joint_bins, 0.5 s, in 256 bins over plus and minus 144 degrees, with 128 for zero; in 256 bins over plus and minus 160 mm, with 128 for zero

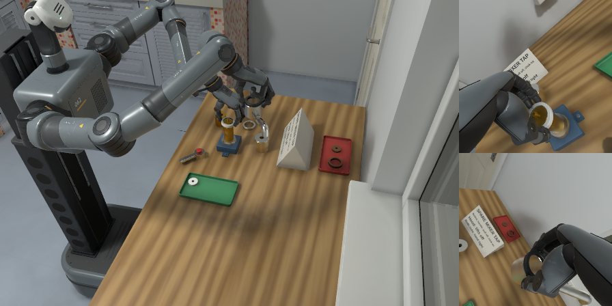R joints 96 37 -52 59 -111 83 -161, 675 -3 362, 4 -9 -100, 94 34 1, 43, tips 17 15 124, 26 74 125, 6 74 125, -14 43 57. L joints 90 82 -98 130 56 -54 77, 554 170 134, -4 0 -100, -100 8 4, 45, tips 16 -10 124, 26 -72 125, 6 -72 124, -13 -42 57. Torso joints 591. Base. Camera 840 -939 1077, -18 69 -70, 98 22 -4

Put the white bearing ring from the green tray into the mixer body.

128 128 128 128 128 128 128 73 128 128 128 128 128 128 128 128 128 128 128 128 124 126 125 127 117 131 134 80 128 128 128 128 128 128 128 128 128 128 128 128 128 128 128 128
